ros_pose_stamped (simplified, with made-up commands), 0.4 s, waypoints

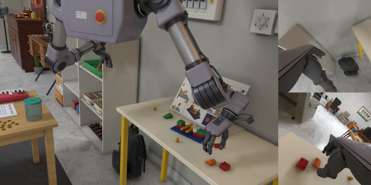R 181 -448 74, 0 1 -100, -86 51 0, 51, tips 15 14 124, 23 80 126, 5 80 125, -11 40 66, -27 37 60. L 487 387 219, 0 0 -100, -100 0 0, 96, tips 15 12 123, 26 -105 124, 5 -106 125, -16 -106 122, -40 -102 103. Base. Camera -784 -627 647, 81 47 -34, 52 -85 5
right_pose: {position: {x: 0.1808, y: -0.4476, z: 0.0738}, orientation: {x: -0.494, y: 0.870, z: 0.003, w: 0.002}}
right_gripper: {position: 0.0515}
right_thumb: {thumb_x: 0.0152, thumb_y: 0.0137, thumb_z: 0.1240}
right_index: {index_x: 0.0235, index_y: 0.0800, index_z: 0.1255}
right_middle: {middle_x: 0.0050, middle_y: 0.0803, middle_z: 0.1253}
right_ring: {ring_x: -0.0113, ring_y: 0.0403, ring_z: 0.0660}
right_little: {little_x: -0.0269, little_y: 0.0372, little_z: 0.0597}
left_pose: {position: {x: 0.4868, y: 0.3867, z: 0.2187}, orientation: {x: -0.707, y: 0.707, z: 0.000, w: 0.000}}
left_gripper: {position: 0.0960}
left_thumb: {thumb_x: 0.0150, thumb_y: 0.0120, thumb_z: 0.1231}
left_index: {index_x: 0.0259, index_y: -0.1054, index_z: 0.1244}
left_middle: {middle_x: 0.0050, middle_y: -0.1062, middle_z: 0.1253}
left_ring: {ring_x: -0.0161, ring_y: -0.1063, ring_z: 0.1217}
left_little: {little_x: -0.0397, little_y: -0.1020, little_z: 0.1032}
base: {forward: 0.0000, left: 0.0000, turn_left: 0.000}

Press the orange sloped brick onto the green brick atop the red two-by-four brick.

right_pose: {position: {x: 0.1724, y: -0.4413, z: 0.0526}, orientation: {x: -0.520, y: 0.854, z: -0.001, w: 0.002}}
right_gripper: {position: 0.0517}
right_thumb: {thumb_x: 0.0153, thumb_y: 0.0136, thumb_z: 0.1240}
right_index: {index_x: 0.0239, index_y: 0.0808, index_z: 0.1255}
right_middle: {middle_x: 0.0050, middle_y: 0.0800, middle_z: 0.1253}
right_ring: {ring_x: -0.0114, ring_y: 0.0403, ring_z: 0.0661}
right_little: {little_x: -0.0272, little_y: 0.0371, little_z: 0.0590}
left_pose: {position: {x: 0.4870, y: 0.3862, z: 0.2187}, orientation: {x: -0.707, y: 0.707, z: 0.000, w: 0.000}}
base: {forward: 0.0000, left: 0.0002, turn_left: 0.000}
